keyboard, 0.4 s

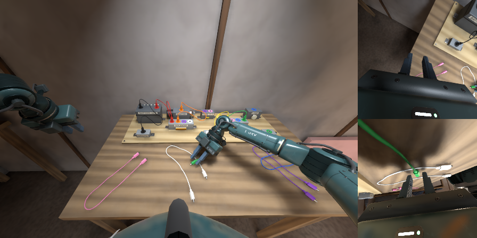R 78 486 319, -59 71 -39, 55 0 -84, 26. L -382 301 322, -11 90 41, 97 0 26, 26. Base. Head 0 38. Camera 511, 0 62 79, 100 0 0

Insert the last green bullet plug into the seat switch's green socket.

R> d1 f9 w1
